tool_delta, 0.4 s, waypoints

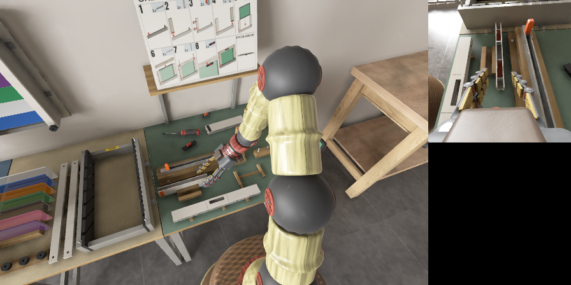R -47 817 451, -63 74 -23, -33 1 94, 60. Base. Head -19 52. Camera 867, 0 79 62, 100 0 0

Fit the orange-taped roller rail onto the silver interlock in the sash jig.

R498501517499500499481 B500500500
